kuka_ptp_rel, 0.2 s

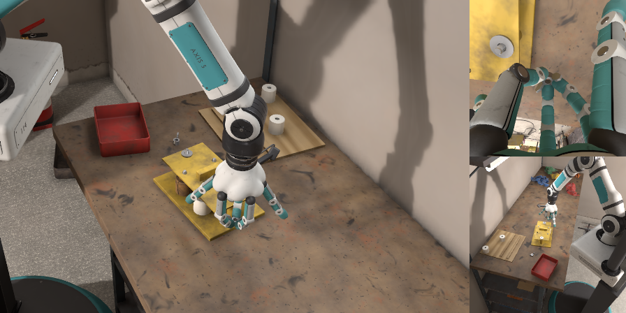R joints 6 40 105 1 35 87, 576 -54 76, 0 1 -100, -6 -100 -1, 10, tips 0 -12 146, 95 -31 143, 8 11 147, -8 11 146, -99 -32 140. Torso joints 749. Base. Camera 583 -946 948, -2 78 -62, 100 7 7

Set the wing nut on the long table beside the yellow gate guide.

PTP_REL {A1 2.55, A2 4.46, A3 -2.31, A4 0.04, A5 -2.17, A6 -2.59}
GRIP(0.0)
SET_thumb({thumb_x 0.0, thumb_y 3.4, thumb_z -3.1})
SET_middle({middle_x -1.8, middle_y -2.1, middle_z -2.3})
SET_ring({ring_x 1.4, ring_y -3.0, ring_z -2.3})
